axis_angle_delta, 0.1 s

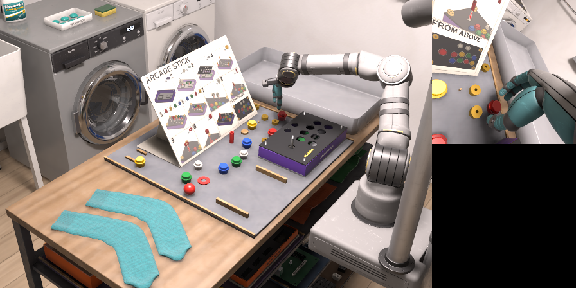R 530 -200 97, -3 1 -100, 67 -75 -2, 38, tips 13 14 104, 18 65 105, 3 65 105. Base. Camera -302 1236 1023, 50 -66 -55, -79 -61 1

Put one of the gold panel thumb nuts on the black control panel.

position: 6.3 -2.3 -0.8; rotation: 0.01 -0.07 1.00 16.5; gripper: 3.3; thumb: 0.0 0.2 0.0; index: 0.0 -0.2 0.0; middle: 0.0 -0.1 0.0
base: 0.0 0.0 0.0
